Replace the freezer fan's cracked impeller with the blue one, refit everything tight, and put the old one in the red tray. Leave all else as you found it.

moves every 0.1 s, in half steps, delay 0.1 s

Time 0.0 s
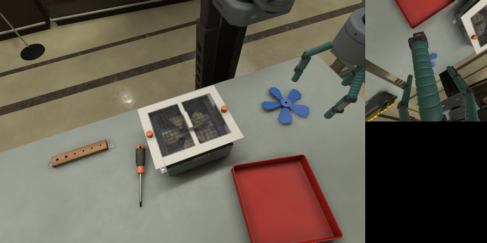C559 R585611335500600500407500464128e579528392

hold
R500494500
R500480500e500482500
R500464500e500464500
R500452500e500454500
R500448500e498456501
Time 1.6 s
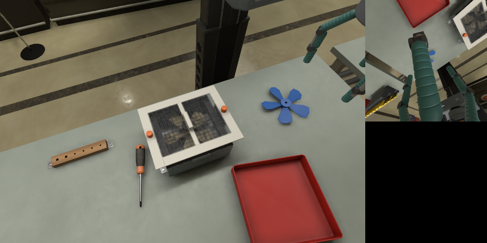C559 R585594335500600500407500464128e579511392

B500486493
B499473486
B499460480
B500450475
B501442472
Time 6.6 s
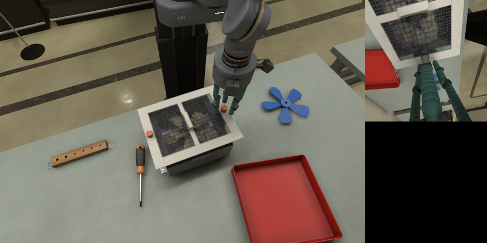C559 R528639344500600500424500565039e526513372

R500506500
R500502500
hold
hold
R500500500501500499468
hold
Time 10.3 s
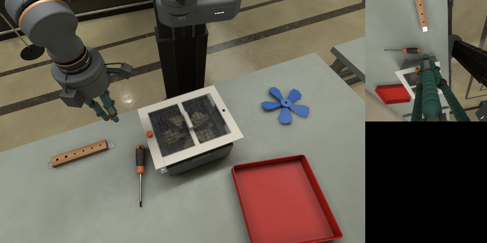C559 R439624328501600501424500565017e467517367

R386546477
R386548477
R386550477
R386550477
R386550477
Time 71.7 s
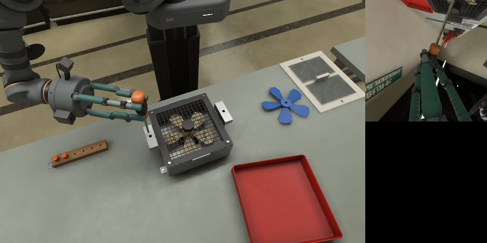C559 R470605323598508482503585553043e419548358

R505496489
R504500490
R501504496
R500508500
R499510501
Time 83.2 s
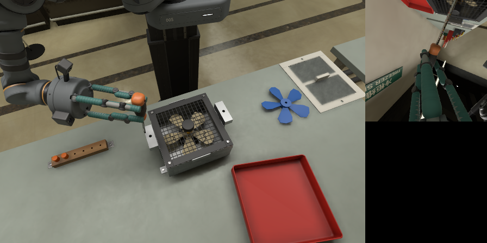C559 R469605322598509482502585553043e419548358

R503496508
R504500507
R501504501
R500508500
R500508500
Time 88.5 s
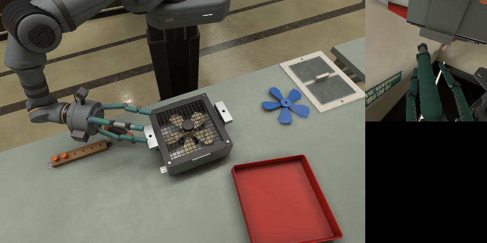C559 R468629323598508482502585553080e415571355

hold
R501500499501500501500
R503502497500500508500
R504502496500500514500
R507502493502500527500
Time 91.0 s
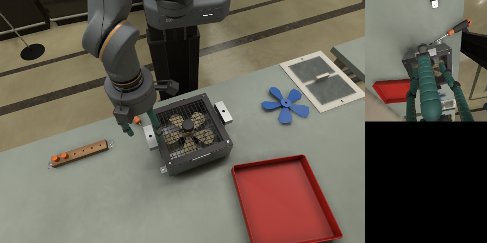C559 R470630323500600500424500565079e481512361

R500502500500500500460
R500502500500500500460
R500500500500500500460
R500500500500500500460
R500500500500500500460
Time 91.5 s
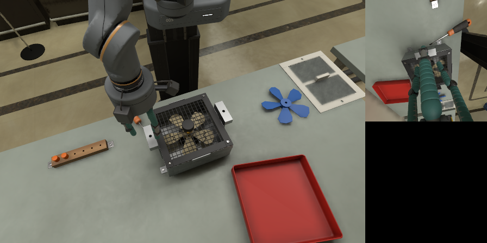C559 R470630323500600500424500565056e481512361

hold
hold
hold
hold
hold
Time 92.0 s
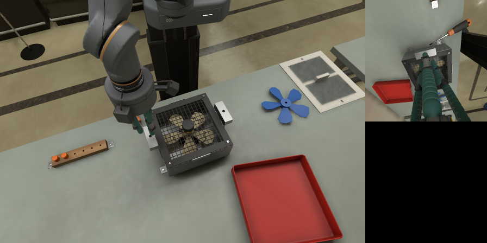C559 R470630323500600500424500565025e481512361

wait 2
R495500509500486500540
R488500516500468500540
R477500530500444500540
R468500542503422500537
R462500549501406501500
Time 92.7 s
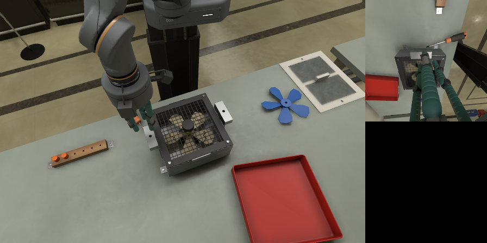C559 R464630330499600500403499523049e478511364

R460500550500398500500
R460500553501394499500
R459500555503394500500
R457502553501394501500
R459502552500396500500
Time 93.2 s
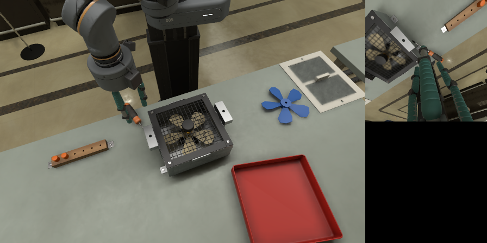C559 R454630343499600499420499439066e468507373

R460504553501396499500
R462506549503400500500
R471510536501428501500
R486512520500458500500
R493514513500474500500
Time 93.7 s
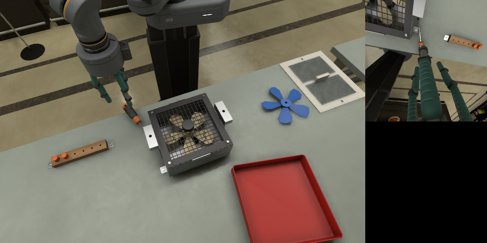C559 R446632354500600499482499402066e458506378

R492516512501478501500
R490516510501478501500
R489514509500478500500e476508496
R492520512500478500500e466512501
R490546516500478500500e458530477
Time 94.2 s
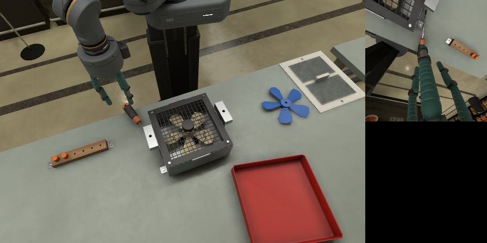C559 R444637357499600500503500400066e453508377

R490570513499478499500e458548449
R496564504e469548448
R500544500500496500500e484536471
R501520501
hold
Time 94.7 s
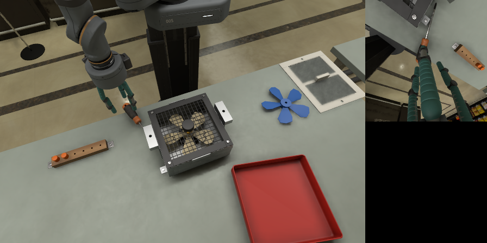C559 R443651359500600500513500401066e446518367

hold
hold
hold
hold
R500500500
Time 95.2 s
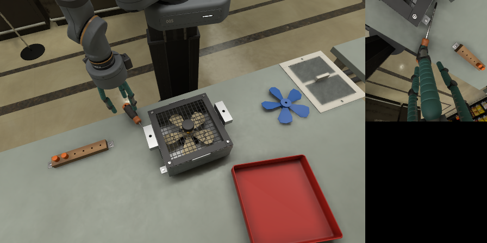C559 R443650359500600500513500401066e446518367

hold
hold
hold
R502512507
R503528514
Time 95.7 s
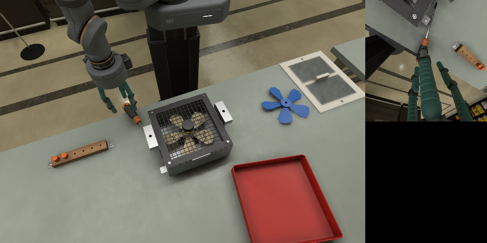C559 R443651359500600500513500401066e446519366

R506548520e491542489
R509560522
R508564521
R504556510
R501540499
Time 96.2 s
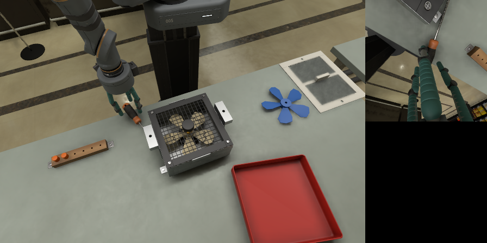C559 R444666364500600500513500401066e444533358

R500524500
R499510501
hold
hold
hold
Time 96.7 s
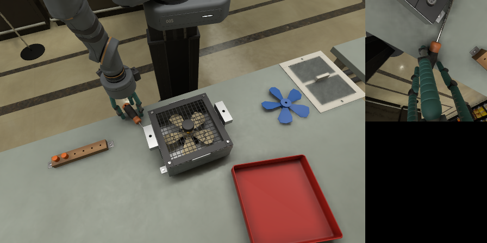C559 R444669363500600500513500401066e443537356

hold
R501500501500500500464
hold
hold
hold
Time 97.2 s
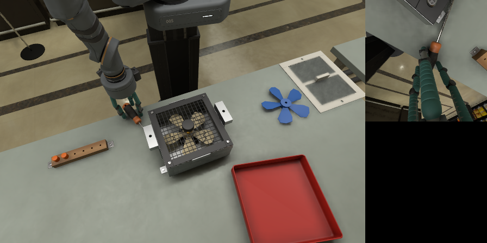C559 R445669364500600500513500401051e444537356

hold
hold
hold
hold
hold
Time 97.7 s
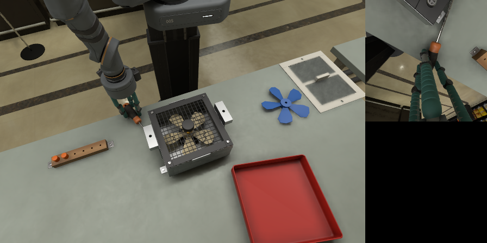C559 R445669364500600500513500401045e444537356

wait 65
R494498494
R486496489
R477490481
R471482472
R472470462
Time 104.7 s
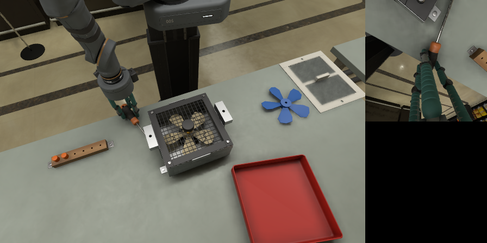C559 R441668361500600500513500401045e440534359

R481456457e499462530
R493438452e514452544
R503426450
R506418450
R510418449500504497500
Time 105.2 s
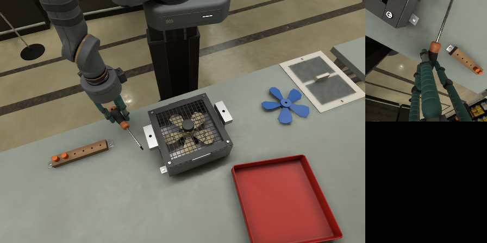C559 R438652349500600500513500401045e444521368

R514422450500512492500
R517426456500522486500
R522438466498536476500
R526452473499550466500
R528462477503558462500
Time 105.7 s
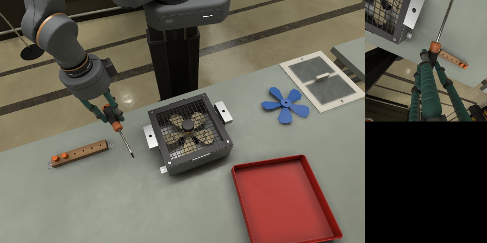C559 R443633337512599498492499400045e444515376

R526468481506560459500
R529470484510560457500
R528470485515558456500
R527468487520556456500
R525468485523552456500
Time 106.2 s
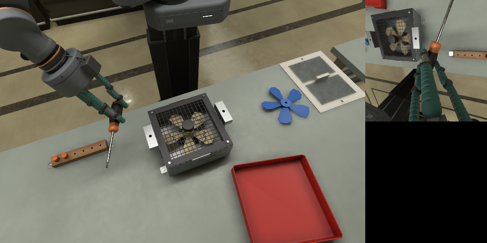C559 R450624333546589492445521419045e435518376

R527468484527550457500
R528468485532548455500
R528468485533546454500
R527466487536542454500
R527462487539538454500
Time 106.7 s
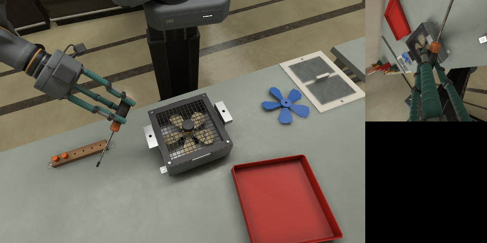C559 R457615329573567487434565461045e426525372

R527460487541534454500
R525460485544532454500
R525458485547528454500
R524460487548524452500
R524464487548520452500
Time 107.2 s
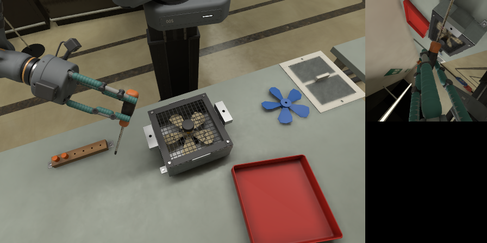C559 R464604325592537483465593511045e420534367

R524472487547516454500
R522478488546510458500
R517486491533506468500
R508492494522504480500
R504496498510502490500
